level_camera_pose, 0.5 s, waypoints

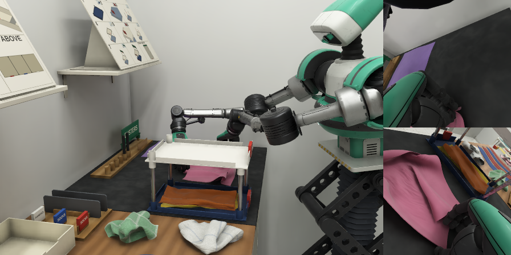R -30 538 1468, 0 100 0, 17 0 -98, 41, tips 15 19 125, 21 75 126, 4 75 125, -12 76 122, -28 78 109. L 160 513 1512, 0 100 0, 33 0 -94, 0, tips 14 -35 123, 24 -44 124, 3 -45 125, -13 -47 122, -28 -49 110. Base. Camera 556, 0 25 97, 100 0 0
R492635617500600500517500402041t500500500i500500500m500500500r500500500l500500500 L540628628500600500533500406000t500500500i500500500m500500500r500500500l500500500 B500500500

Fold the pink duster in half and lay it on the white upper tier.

R492637617500600500517500402039t500502500i500498500m500498500r500497500l500497500 L540628628501600500534500406000t503483493i496508497m501505497 B500501500
